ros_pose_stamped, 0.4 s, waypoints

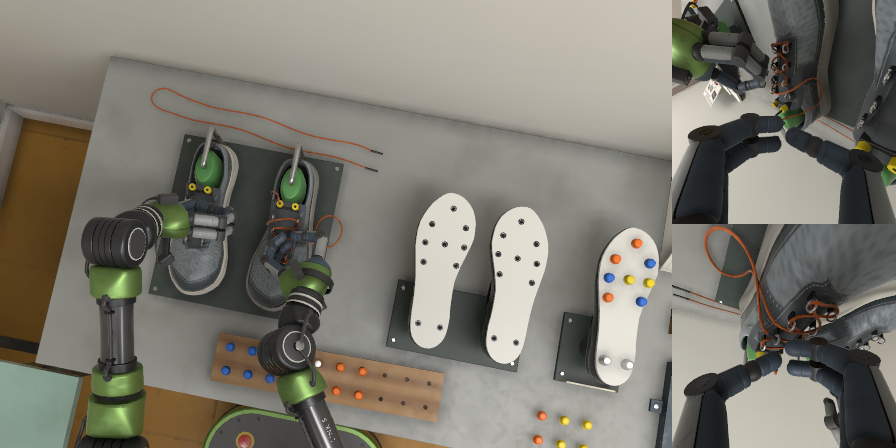R 624 66 120, 66 45 -60, -63 77 -12, 3, tips 0 -11 130, 12 10 131, -12 10 131. L 636 167 169, 29 -78 -56, 39 63 -67, 2, tips 0 10 129, 12 -9 131, -12 -9 131. Base. Camera 489 -66 1452, 13 4 -99, 19 -98 -1
right_pose: {position: {x: 0.6243, y: 0.0665, z: 0.1201}, orientation: {x: -0.325, y: 0.833, z: 0.098, w: 0.436}}
right_gripper: {position: 0.0033}
right_thumb: {thumb_x: 0.0000, thumb_y: -0.0108, thumb_z: 0.1295}
right_index: {index_x: 0.0115, index_y: 0.0096, index_z: 0.1305}
right_middle: {middle_x: -0.0115, middle_y: 0.0095, middle_z: 0.1308}
left_pose: {position: {x: 0.6364, y: 0.1670, z: 0.1690}, orientation: {x: 0.117, y: 0.875, z: -0.413, w: 0.222}}
left_gripper: {position: 0.0025}
left_thumb: {thumb_x: 0.0000, thumb_y: 0.0102, thumb_z: 0.1293}
left_index: {index_x: 0.0115, index_y: -0.0094, index_z: 0.1307}
left_middle: {middle_x: -0.0115, middle_y: -0.0093, middle_z: 0.1305}
base: {forward: 0.0000, left: 0.0000, turn_left: 0.000}

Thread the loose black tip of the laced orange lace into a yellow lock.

right_pose: {position: {x: 0.6356, y: 0.0745, z: 0.1082}, orientation: {x: -0.325, y: 0.838, z: 0.086, w: 0.430}}
right_thumb: {thumb_x: 0.0000, thumb_y: -0.0110, thumb_z: 0.1298}
right_index: {index_x: 0.0115, index_y: 0.0095, index_z: 0.1306}
right_middle: {middle_x: -0.0115, middle_y: 0.0096, middle_z: 0.1307}
left_pose: {position: {x: 0.6364, y: 0.1670, z: 0.1691}, orientation: {x: 0.117, y: 0.875, z: -0.413, w: 0.222}}
left_thumb: {thumb_x: 0.0000, thumb_y: 0.0109, thumb_z: 0.1298}
left_index: {index_x: 0.0115, index_y: -0.0100, index_z: 0.1303}
left_middle: {middle_x: -0.0115, middle_y: -0.0087, middle_z: 0.1304}
base: {forward: -0.0001, left: 0.0000, turn_left: 0.000}
